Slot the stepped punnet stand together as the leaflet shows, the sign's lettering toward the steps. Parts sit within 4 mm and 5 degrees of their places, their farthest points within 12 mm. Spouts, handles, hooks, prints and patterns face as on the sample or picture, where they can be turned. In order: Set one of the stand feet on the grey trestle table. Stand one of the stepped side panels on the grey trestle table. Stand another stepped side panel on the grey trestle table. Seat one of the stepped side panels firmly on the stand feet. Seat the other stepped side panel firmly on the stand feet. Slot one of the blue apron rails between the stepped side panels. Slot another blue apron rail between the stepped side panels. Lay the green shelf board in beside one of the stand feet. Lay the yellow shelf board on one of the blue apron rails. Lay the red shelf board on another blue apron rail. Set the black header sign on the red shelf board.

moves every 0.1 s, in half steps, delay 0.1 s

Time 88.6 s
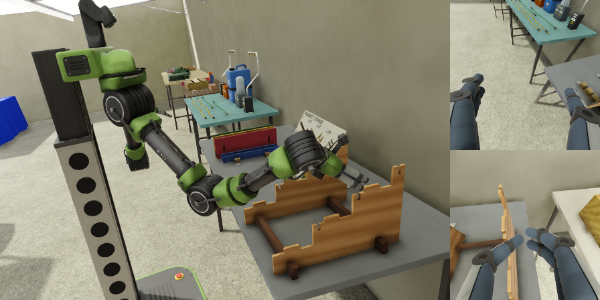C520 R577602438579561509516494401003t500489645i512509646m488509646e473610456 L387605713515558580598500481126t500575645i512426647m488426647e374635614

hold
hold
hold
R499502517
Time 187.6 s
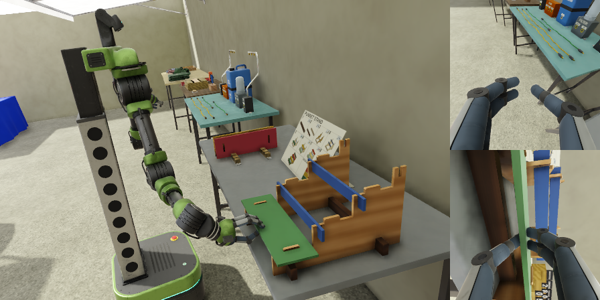C520 R510653471597509523509400504002t500489645i512509645m488508646e419624536 L369604799516557580598500480019t500518646i512482646m488483647e356635700

Rt500514494i500487494m500487494
R498496501t500501500i500500501m500500501
Rt500499500i500502500m500502500
R496496499t500498500i500503500m500503500
R485496498t500498499i500503499m500503499
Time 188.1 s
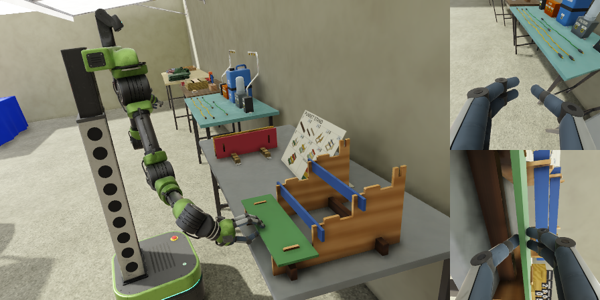C520 R510652471597509523509400504008t500485646i512510646m488510646e419624536 L369604799516557580598500480019t500518646i512482646m488483647e356635700

R471496494t500499499
R458498492i500501500
R453496491501500502500
R460488493498500507500
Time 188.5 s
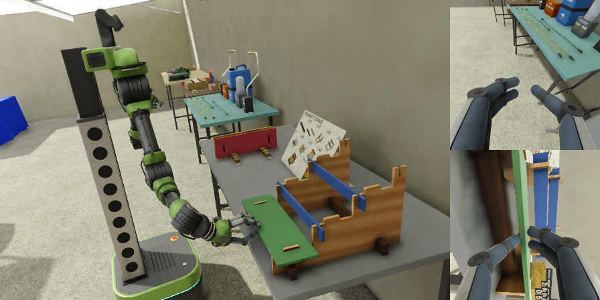C520 R504652470597510523509400504011t500484645i512512645m488512645e417625537 L369604799516557580598500480019t500518646i512482646m488483647e356635700

R474476495496500516500t500501500i500501501m500501501
R485462498495500525500m500502501
R494450500493500531500t500500501i500502501m500502501
R507446502491500538500t500499500
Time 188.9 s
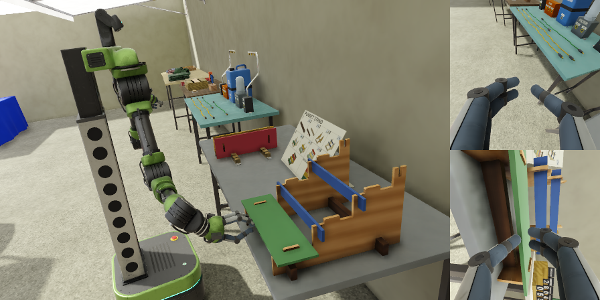C520 R501648469595521522521402506012t500485645i512514646m488513646e417625537 L369604799516557580598500480019t500518646i512482646m488483647e356635700

R520450504490500543500m500501500
R549464510490502545500m500501500
R574478518490502545500
R592490523490500543500
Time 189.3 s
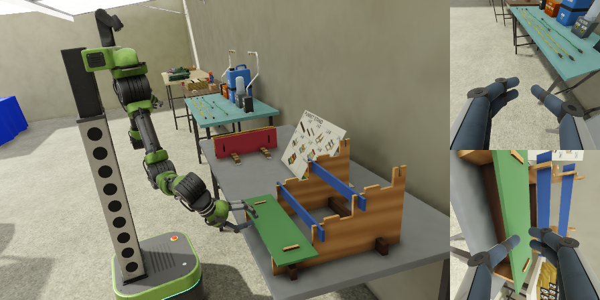C520 R507642471587545520544411511013t500484645i512514647m488514646e424622534 L369604799516557580598500480019t500518646i512482646m488483647e356635700

R597496523490500543500
R586504522490500536500
R570512519492500529500
R545522512496500520500
